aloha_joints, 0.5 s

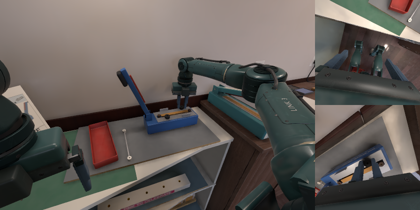R joints 103 48 -110 54 103 -85 32, 571 -447 95, 2 0 -100, -47 -89 -1, 23. L joints 108 28 -79 122 114 -97 98, 296 60 202, 0 0 -100, 0 -100 0, 110. Torso joints 258. Base. Camera 108 -44 451, 75 -42 -51, -49 -87 0
[1.885, 0.486, -1.379, 2.138, 1.991, -1.696, 1.706, 1.00, 1.800, 0.846, -1.927, 0.948, 1.802, -1.490, 0.553, 0.21, 0.258, 0.000, 0.000, 0.000]

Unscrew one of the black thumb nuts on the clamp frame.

[1.886, 0.486, -1.378, 2.137, 1.992, -1.697, 1.706, 1.00, 1.792, 0.846, -1.910, 0.950, 1.784, -1.498, -0.633, 0.10, 0.258, 0.000, 0.000, 0.000]
